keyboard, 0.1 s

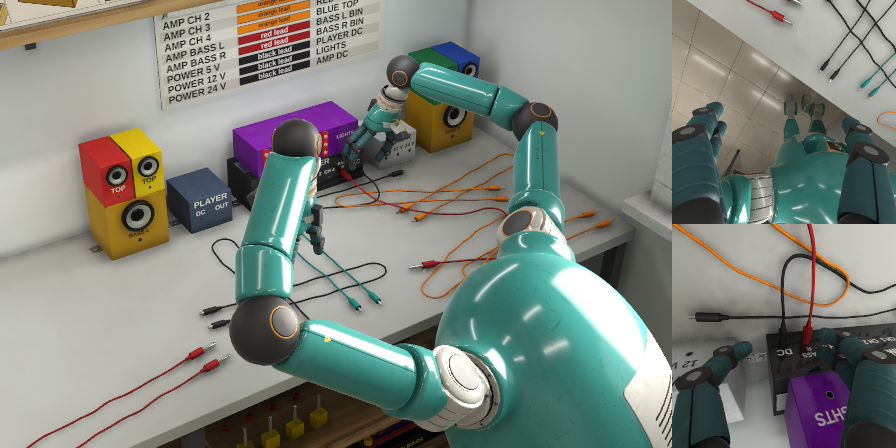R 85 1164 1988, -31 95 7, -76 -20 -62, 72, tips 0 -44 144, 12 45 146, -12 45 146. L -46 974 1306, 0 100 0, 44 0 90, 126, tips 0 75 145, 12 -74 147, -12 -74 147. Base. Camera 1231, 1 56 83, 100 -2 0

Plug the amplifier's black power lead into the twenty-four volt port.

R> d2 r1 w1 j1 z3 middle 0 1 0
